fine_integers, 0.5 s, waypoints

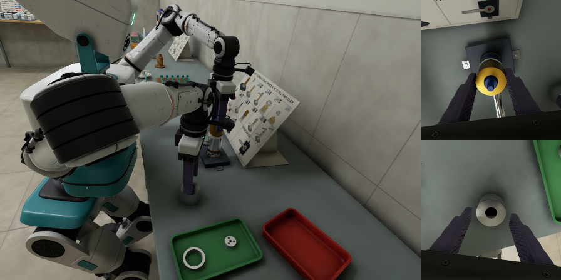R 342 -156 76, 0 0 -100, -20 -98 0, 66. L 429 61 150, 0 0 -100, 21 -98 0, 49. Base. Camera 329 -649 530, 10 84 -53, 99 -6 9
34205,-15607,7583,-31242,3220,69,6648,42891,6120,14952,-31226,-3320,-19,4865,0,0,0

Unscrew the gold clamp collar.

34197,-15614,7625,-31228,3232,50,6648,42805,6073,15057,-24069,-20150,-14,3862,0,-3,-5
